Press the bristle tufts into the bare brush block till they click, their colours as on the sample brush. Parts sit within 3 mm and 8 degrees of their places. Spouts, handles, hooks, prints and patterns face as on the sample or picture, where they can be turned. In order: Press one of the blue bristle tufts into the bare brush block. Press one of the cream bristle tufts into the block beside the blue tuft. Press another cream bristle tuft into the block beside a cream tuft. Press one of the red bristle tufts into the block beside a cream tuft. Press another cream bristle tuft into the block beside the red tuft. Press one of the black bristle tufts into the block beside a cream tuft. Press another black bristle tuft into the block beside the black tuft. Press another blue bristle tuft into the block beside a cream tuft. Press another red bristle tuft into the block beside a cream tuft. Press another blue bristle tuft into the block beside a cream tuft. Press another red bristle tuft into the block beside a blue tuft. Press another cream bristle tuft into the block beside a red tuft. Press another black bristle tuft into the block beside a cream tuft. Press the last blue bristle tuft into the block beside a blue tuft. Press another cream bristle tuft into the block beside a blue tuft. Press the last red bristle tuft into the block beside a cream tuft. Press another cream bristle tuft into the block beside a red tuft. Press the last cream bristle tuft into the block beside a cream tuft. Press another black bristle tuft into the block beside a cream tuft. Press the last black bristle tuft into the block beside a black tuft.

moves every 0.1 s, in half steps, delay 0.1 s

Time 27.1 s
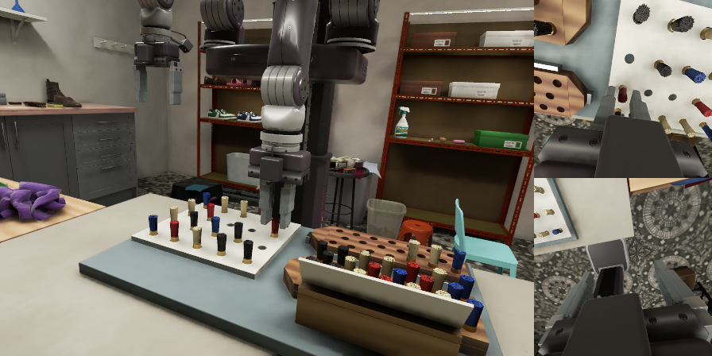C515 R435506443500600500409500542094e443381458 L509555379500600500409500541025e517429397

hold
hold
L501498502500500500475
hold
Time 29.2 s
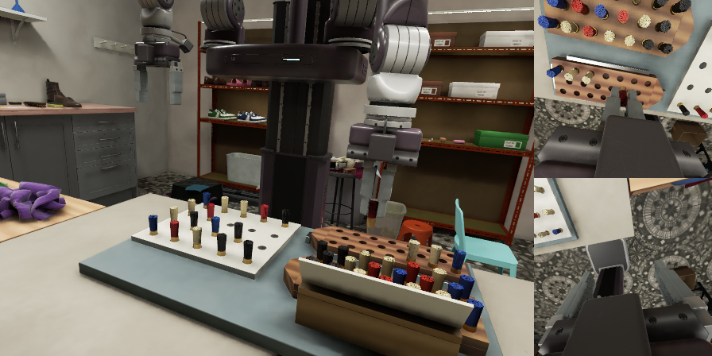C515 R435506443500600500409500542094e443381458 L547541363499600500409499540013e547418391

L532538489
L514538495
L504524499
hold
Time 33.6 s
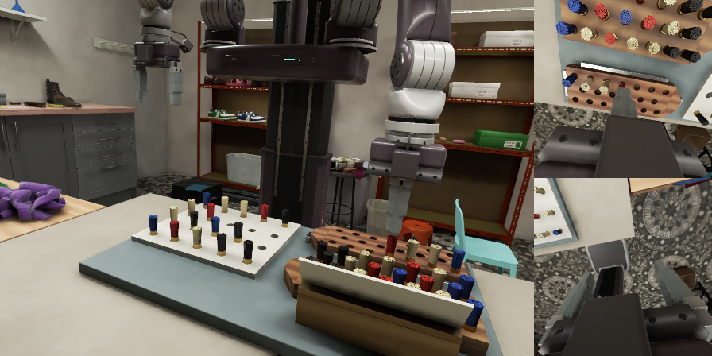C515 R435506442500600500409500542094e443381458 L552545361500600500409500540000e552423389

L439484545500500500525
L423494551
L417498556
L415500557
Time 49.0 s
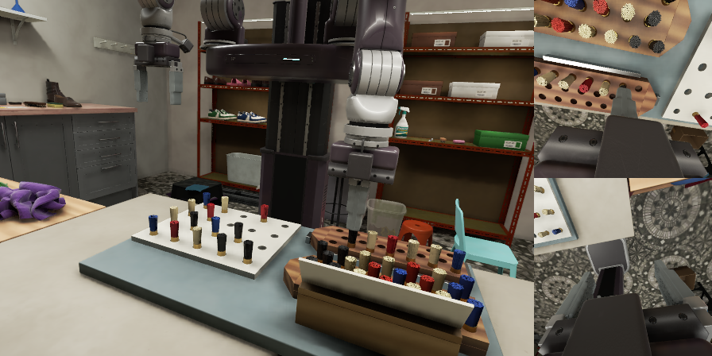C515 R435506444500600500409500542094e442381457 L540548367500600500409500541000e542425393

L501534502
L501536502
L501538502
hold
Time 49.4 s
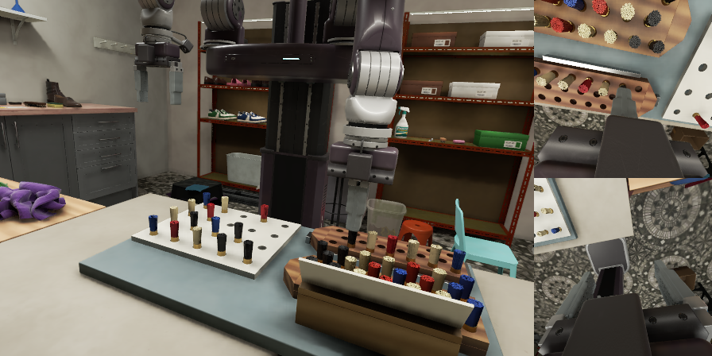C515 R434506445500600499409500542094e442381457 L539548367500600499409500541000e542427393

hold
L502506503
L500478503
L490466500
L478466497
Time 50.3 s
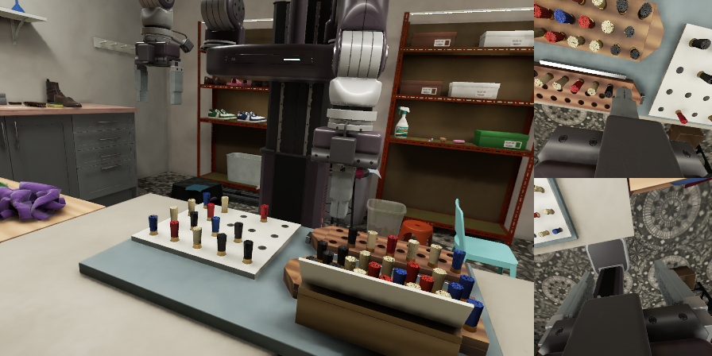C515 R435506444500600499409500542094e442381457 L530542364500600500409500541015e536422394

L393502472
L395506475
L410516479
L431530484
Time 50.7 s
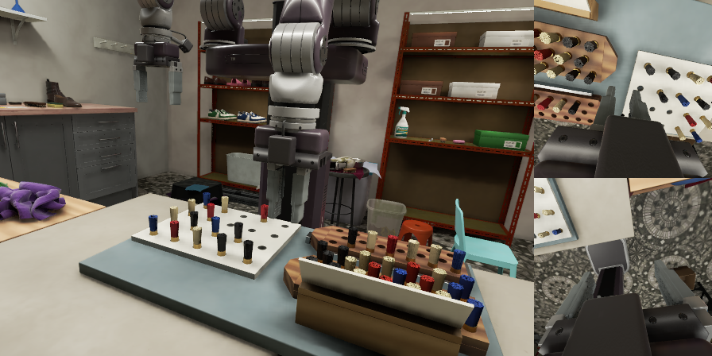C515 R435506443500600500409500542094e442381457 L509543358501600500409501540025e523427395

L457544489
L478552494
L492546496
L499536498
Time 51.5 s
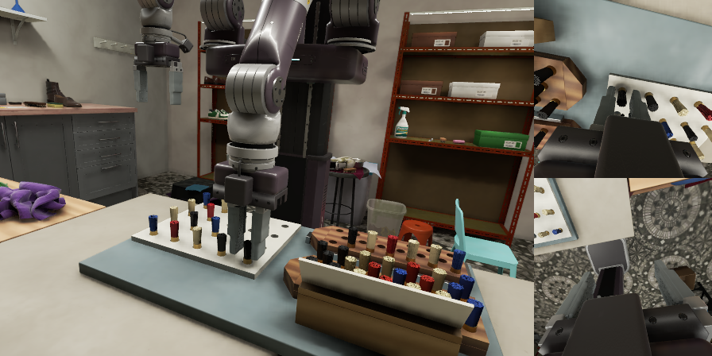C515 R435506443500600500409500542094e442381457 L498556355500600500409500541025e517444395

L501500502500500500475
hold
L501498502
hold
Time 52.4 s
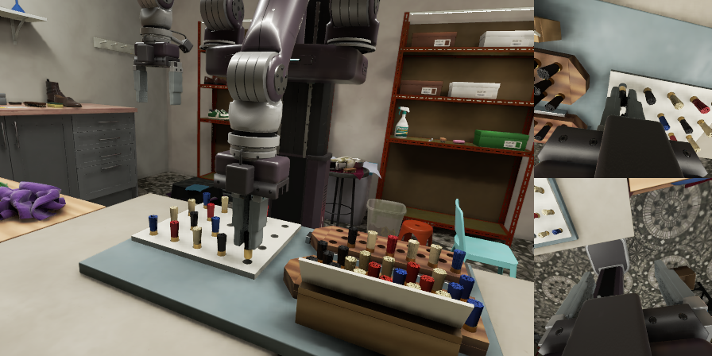C515 R435506443500600500409500542094e442381457 L498551356500600500409500541013e517440395

L547436520
L568460529
L584482537
L591494540
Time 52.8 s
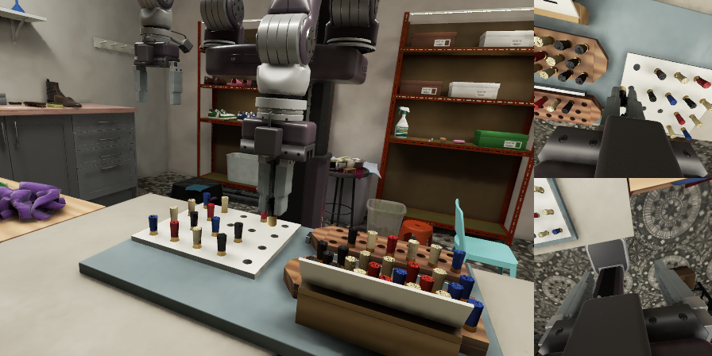C515 R435506443500600500409500542094e442381457 L508540360500600500409500541013e522425396

L594502540
L591506540
L576518533
L555532524
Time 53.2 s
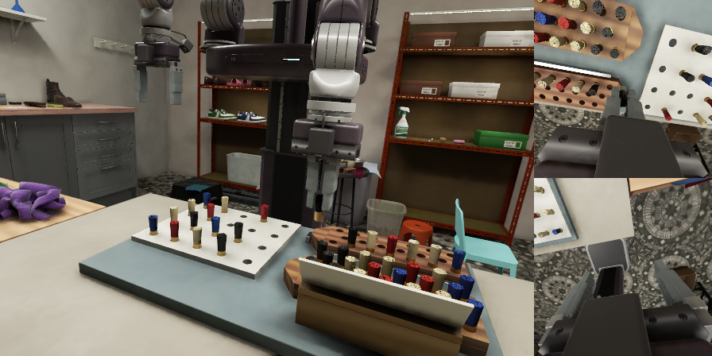C515 R435506443500600500409500542094e442381457 L527541368499600500409499541013e533419396

L531538515
L515536507
L505522504
hold
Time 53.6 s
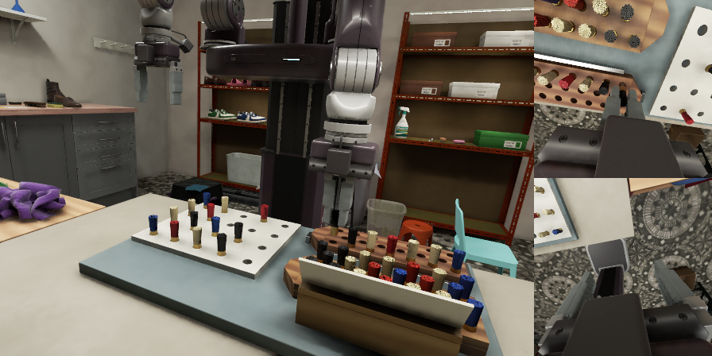C515 R435506443500600500409500542094e442381457 L533548370500600501409500541013e537424394

hold
hold
L500500500
L500504500
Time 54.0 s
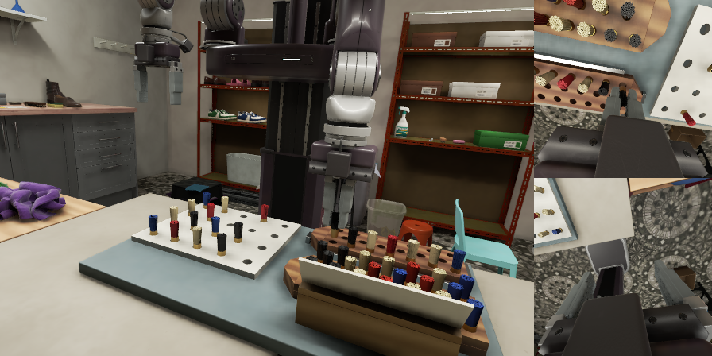C515 R435506443500600500409500542094e442381457 L533549370500600500409500541013e537425394

L501510502
L500514503
L500514503
L500512500
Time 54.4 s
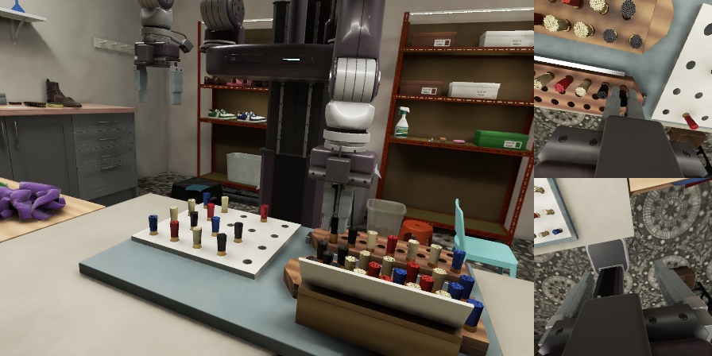C515 R435506443500600500409500542094e442381457 L533551370500600500409500541013e537427394

L501510502
L501506502
hold
hold
L501498502
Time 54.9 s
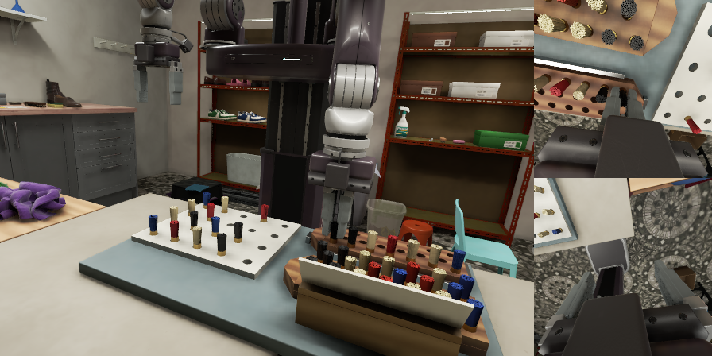C515 R435506443500600500409500542094e442381457 L533553370500600500409500541013e537429393

hold
hold
hold
L501498502500500500510
L501498502500500500506
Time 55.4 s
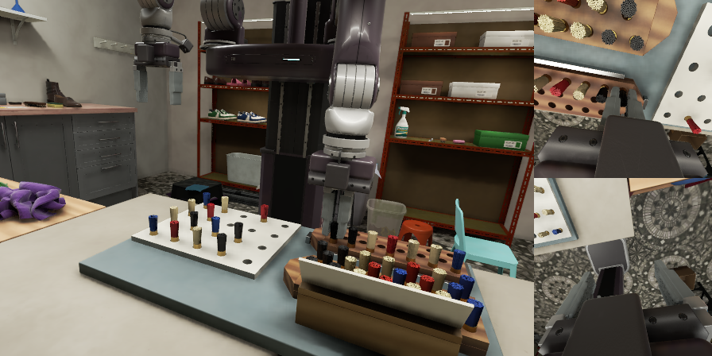C515 R435506443500600500409500542094e442381457 L533553370500600500409500541013e537429393

hold
hold
L500488503
L500464503
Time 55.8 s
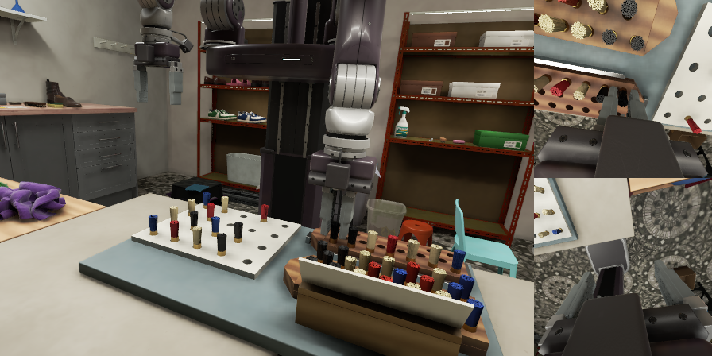C515 R435506443500600500409500542094e442381457 L533553370500600500409500541019e537429393

L500452503
L500464503
L501486502500500500481
hold
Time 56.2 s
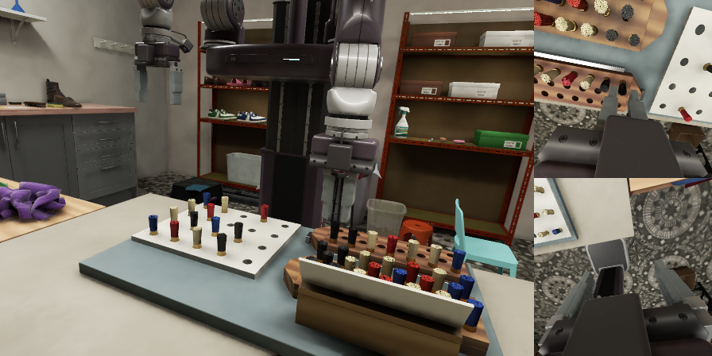C515 R435506443500600500409500542094e442381457 L533546370500600500409500541019e537423395

L500504500
L500506500
L501508502
L501510502
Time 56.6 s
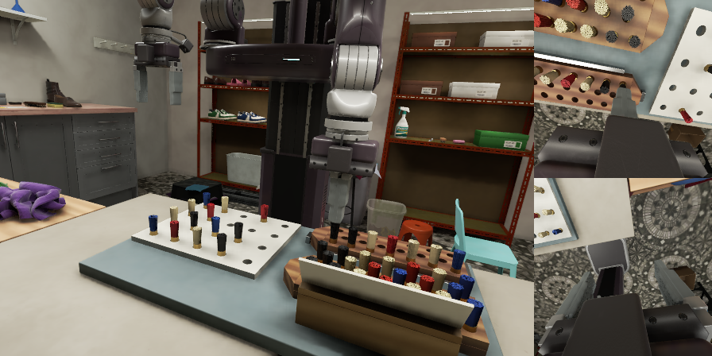C515 R435506443500600500409500542094e442381457 L533547370500600500409500541000e537423395

L500516503
L500518503
L501524504
L501532502
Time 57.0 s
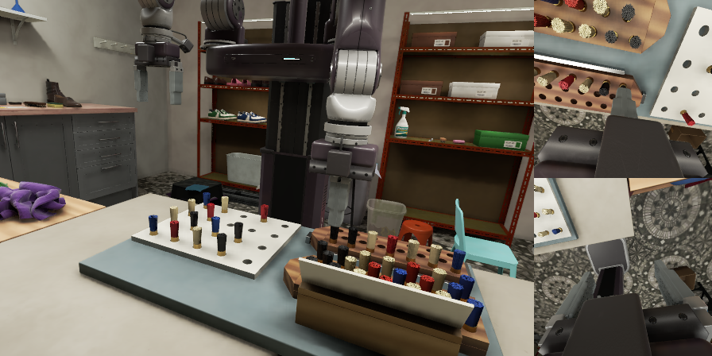C515 R435506444500600499409500542094e442381457 L533548370500600500409500541000e537425394

L501536502
L500536503
hold
hold
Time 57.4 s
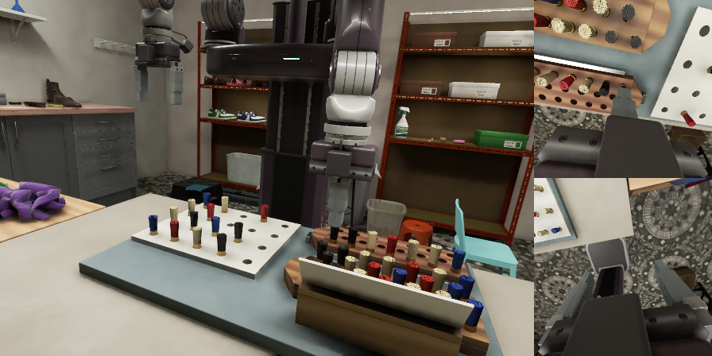C515 R435506444500600499409500542094e442381457 L533548370500600499409500541000e537426394

L500506503
L500478503
L491466504
L478466507
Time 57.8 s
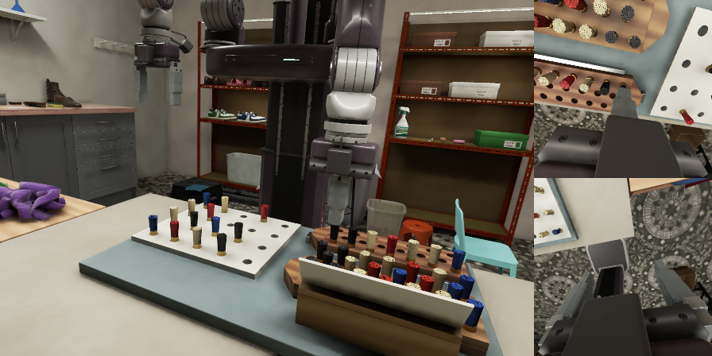C515 R435506443500600500409500542094e442381457 L533546369500600500409500541000e537424394

L452478515
L429486515500500500525
L411494513
L402498512
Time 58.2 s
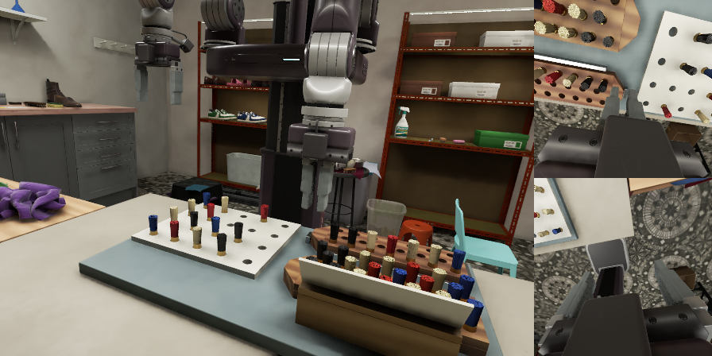C515 R435506444500600500409500542094e442381457 L521542371500600500409500541025e531420397

L397500516
L397498516
L399500517
L401506518
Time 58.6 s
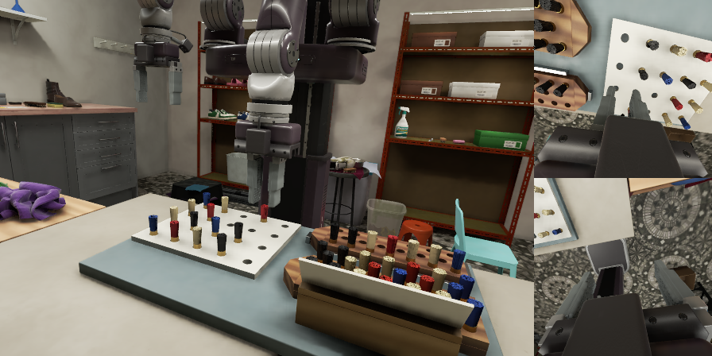C515 R435506443500600500409500542094e442381457 L500543374501600500409501540025e517422401

L416518514
L434532508
L458546506
L478552504
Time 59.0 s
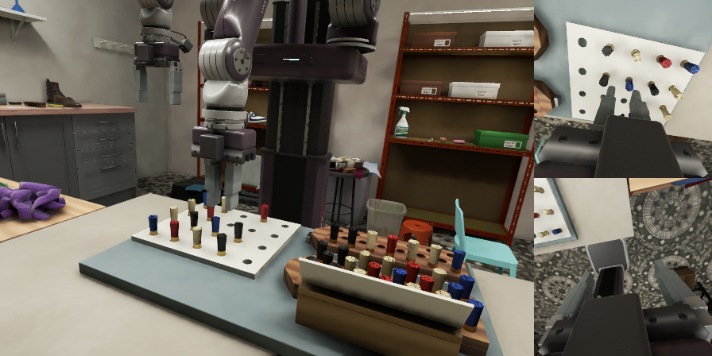C515 R434506443500600500409500542094e442381457 L484547376501600500409501540025e507428405

L493546500
L500536500
L503518500
hold
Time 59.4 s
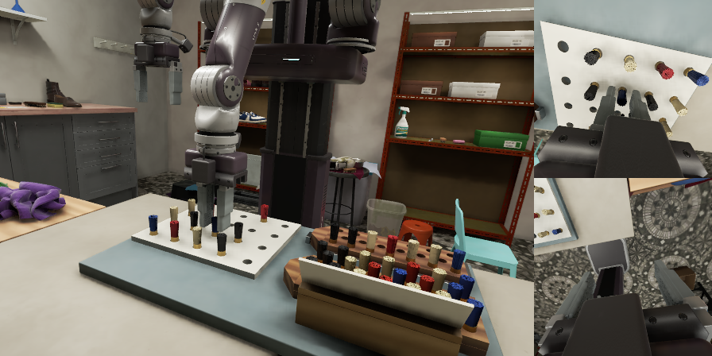C515 R434506443500600500409500542094e442381457 L482557377501600500409500541025e504438405

L501498502
hold
L501500502500500500475
hold
hold
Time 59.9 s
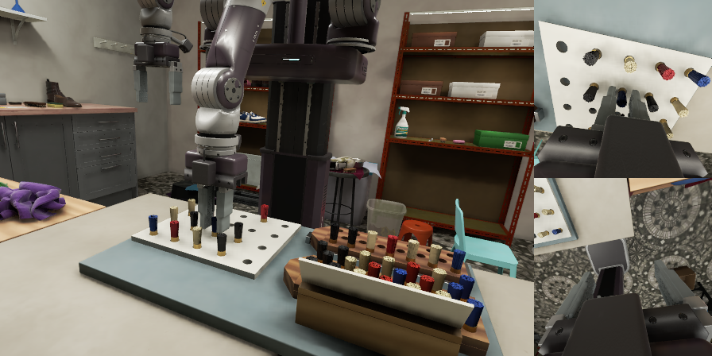C515 R434506443500600500409500542094e442381457 L482557376500600500409500541014e504438405

hold
L501496502
L501480502
L504458502
L514436499
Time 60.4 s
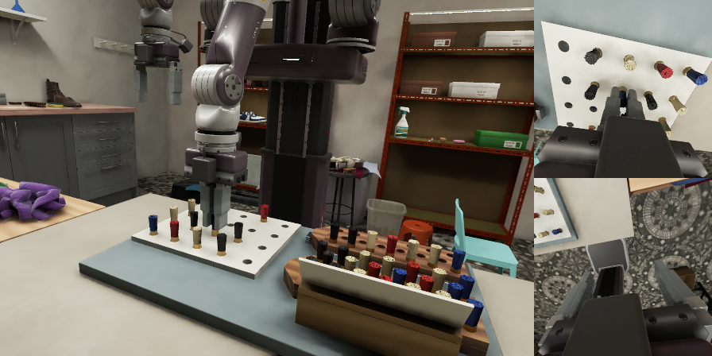C515 R434506443500600500409500542094e442381457 L482554376500600500409500541013e504437405

L530426498500500500500
L557438490
L585460485
L605482480
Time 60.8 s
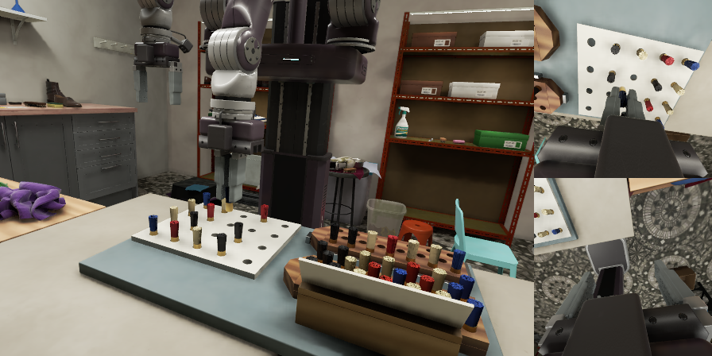C515 R434506444500600500409500542094e442381457 L490541375499600500409500541013e509424405

L613494479
L616498479
L618498478
L616500479
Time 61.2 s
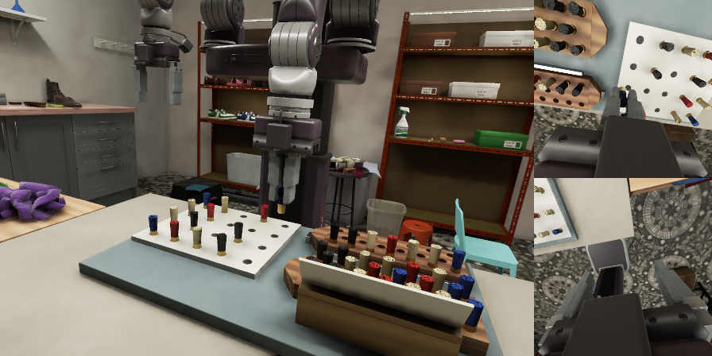C515 R435506443500600500409500542094e442381457 L513540371499600500409499541013e523419399

L616500479
L616500479
L618498478
L618500478
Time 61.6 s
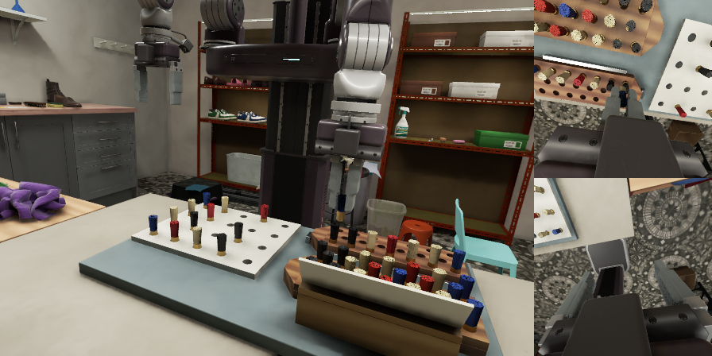C515 R435506443500600500409500542094e442381457 L537540366499600500409499541013e539418395

L618500478
L616502479
L612506480
L594518483
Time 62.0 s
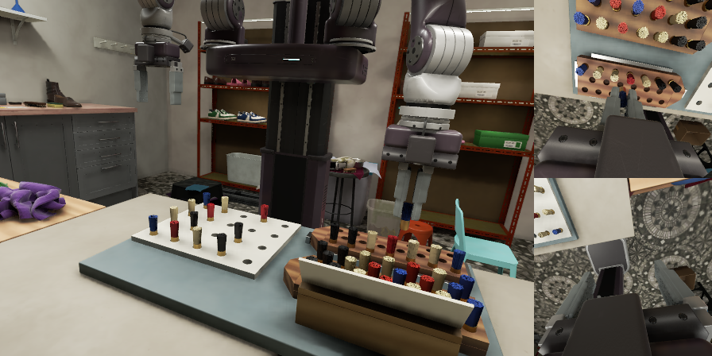C515 R435506443500600500409500542094e442381457 L560540361499600500409499541013e555420393

L569530489
L540536493
L518536497
L506524501
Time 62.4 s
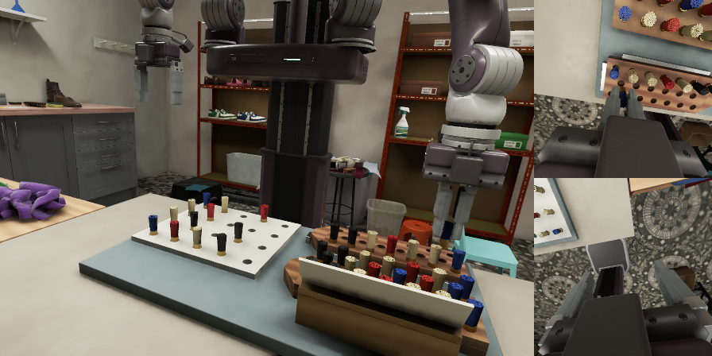C515 R435506443500600500409500542094e442381457 L573547359499600501409499540013e565426392

L501508502499500498500
hold
hold
hold
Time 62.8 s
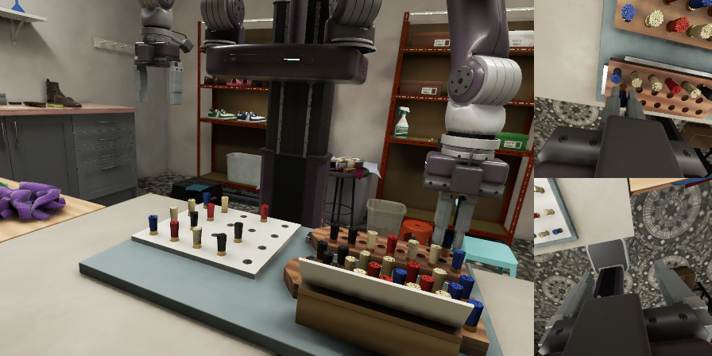C515 R435506443500600500409500542094e442381457 L573549359500600500409500541013e566429391

L500504503
L500508503
L500512503
L500514503
L500514503
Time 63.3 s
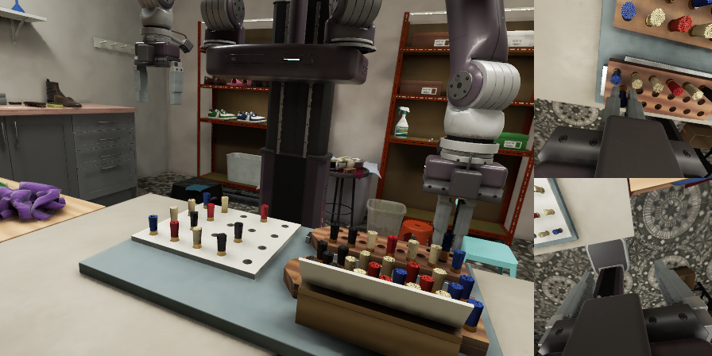C515 R435506443500600500409500542094e442381457 L573551359500600500409500541013e566431391

L500510503
L500504503
hold
hold
L500500503500500500510
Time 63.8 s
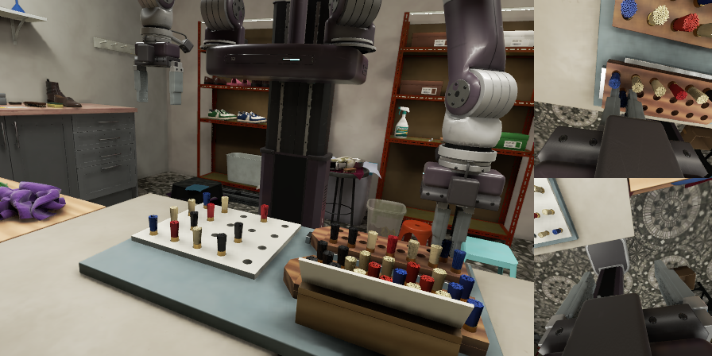C515 R435506443500600500409500542094e442381457 L573553359500600500409500540013e566433391

L500500503500500500506
hold
hold
L500482503
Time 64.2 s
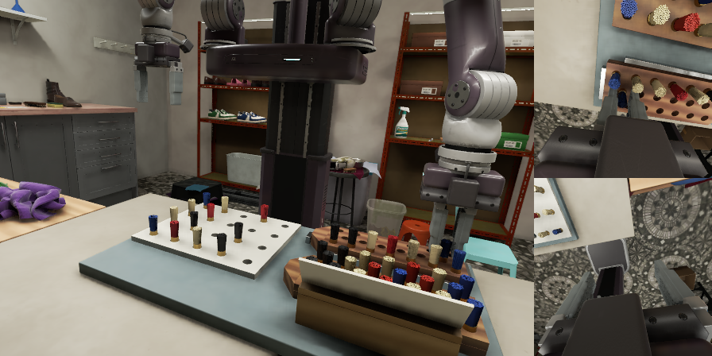C515 R435506443500600500409500542094e442381457 L573554359500600500409500540019e566433391

L500454503
L498448501
L500468503
L500490503500500500480
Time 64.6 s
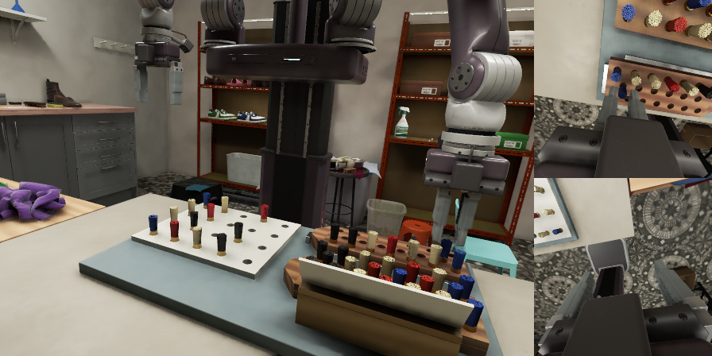C515 R435506443500600500409500542094e442381457 L573547359500600500409500540019e566427392

hold
L498502501
L500504503
L500508503
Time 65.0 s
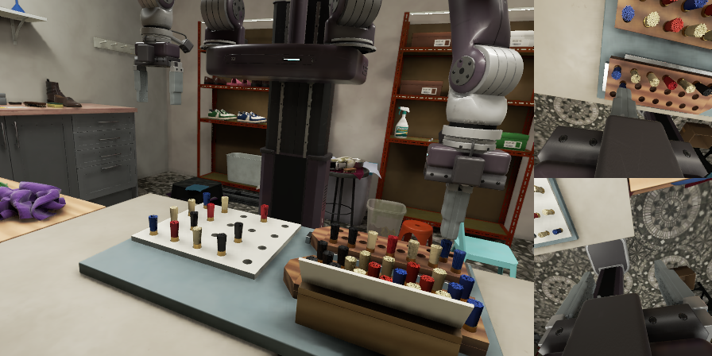C515 R435506443500600500409500542094e442381457 L573546359500600500409500540000e566427392

L500512503
L500516503
L500518503
L500522503
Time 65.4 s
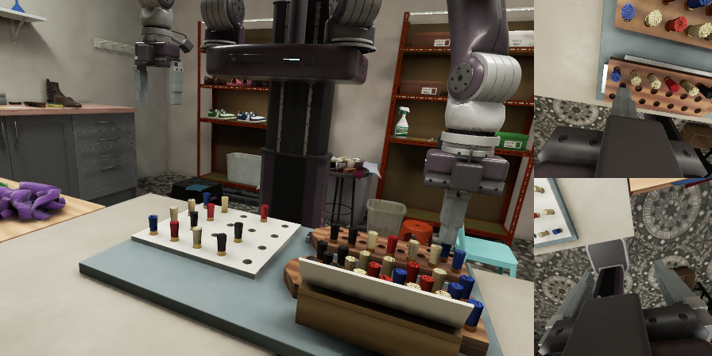C515 R435506443500600500409500542094e442381457 L573548359500600500409500540000e566429392

L500530503
L500532503
hold
hold
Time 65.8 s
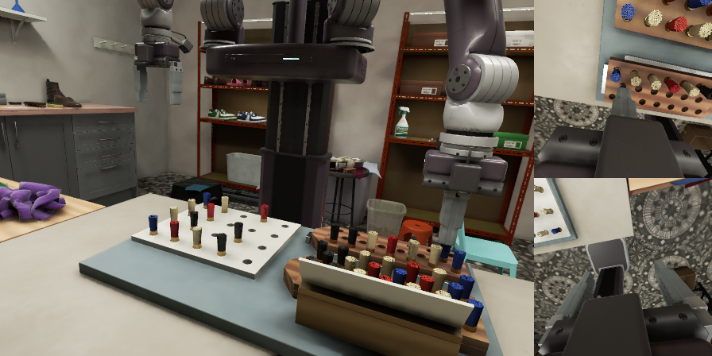C515 R434506444500600499409500542094e442381457 L573549359500600499409501540000e566430391

L500500503
L498474504
L491464504
L478468514
L452480533
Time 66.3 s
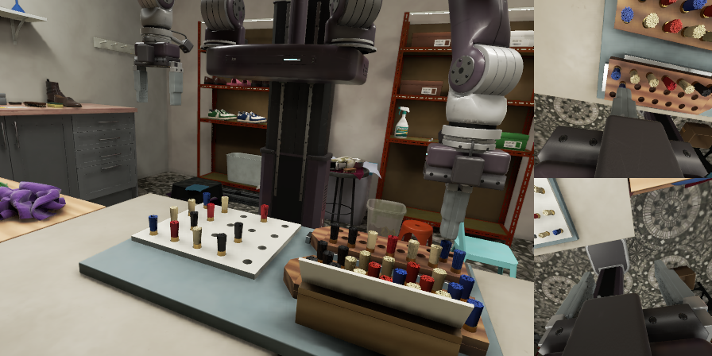C515 R435506443500600500409500542094e442381457 L572545359500600500409500540000e565425392

L429486542500500500525
L411492548
L405498550
L401500555
